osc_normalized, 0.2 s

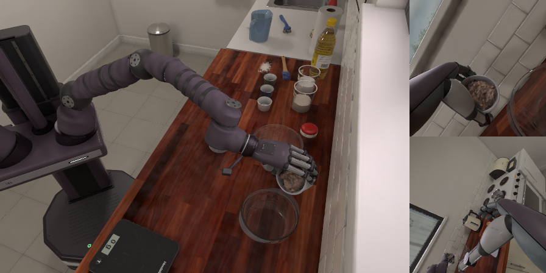R 437 -23 392, 39 92 -5, 90 -40 -18, 114, tips 15 -24 137, 21 109 141, 4 109 141, -13 110 136, -28 111 118. L 725 724 155, 29 57 -77, -73 -39 -56, 86, tips 16 5 140, 21 -96 141, 4 -97 141, -12 -94 136, -28 -95 120. Camera 1065 332 837, -64 24 -73, 40 91 -5

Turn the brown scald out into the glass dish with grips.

[0.000, 0.000, 0.000, 0.000, 0.000, 0.000, -1.00, 0.000, 0.000, 0.000, 0.000, 0.000, 0.000, 0.000, 0.000, 0.000, 0.000, 0.000, 0.000, 0.000, 0.000, 0.000, 0.077, 0.008, -0.016, 0.171, 0.099, -0.120, -0.25, -0.008, -0.003, -0.001, 0.000, 0.000, 0.000, 0.000, 0.000, 0.000, 0.000, 0.000, 0.000, 0.000, 0.000, 0.000]
